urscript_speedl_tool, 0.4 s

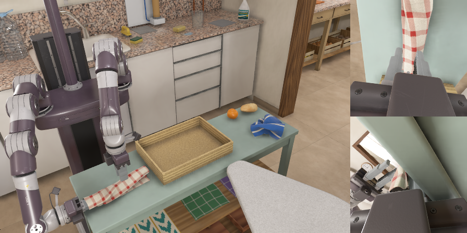R -315 820 729, 85 4 53, -27 90 35, 8. L -235 757 783, 0 100 1, -53 -1 85, 24. Base. Camera 844, -3 55 84, 100 5 0

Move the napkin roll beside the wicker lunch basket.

speedl(in_tool([0.005, -0.001, 0.000, -0.01, 0.00, 0.24]), a=5) # right
rq_move(240) # right
speedl(in_tool([0.004, 0.001, 0.000, 0.00, 0.00, 0.00]), a=5) # left
rq_move(191) # left
set_base([0.000, 0.000, 0.000])
